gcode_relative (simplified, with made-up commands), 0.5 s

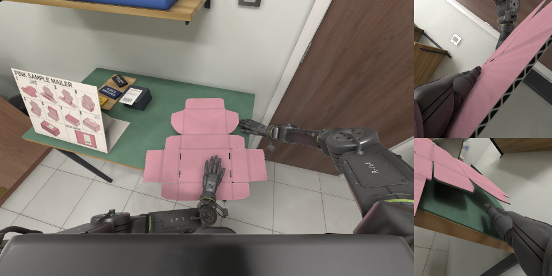R 594 -217 754, 19 27 -94, 63 71 33, 25, tips 47 87 63, 22 120 81, 3 128 86, -15 121 82, -34 104 70. L 389 -31 739, 67 -2 -74, -72 22 -66, 25, tips 45 -87 62, 23 -122 80, 4 -129 86, -15 -121 82, -34 -103 72. Base. Head 0 56. Camera 124 -1 1438, 55 0 -83, 0 -100 0

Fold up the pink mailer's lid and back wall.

T1 G91 G1 X6.4 Y27.5 Z-1.5 A0.0 B0.0 C0.0 S24.4
T2 G91 G1 X-5.2 Y1.1 Z-3.2 A0.5 B6.8 C0.6 S25.6
T2 M100 (thumb) 1.0 -0.2 0.0
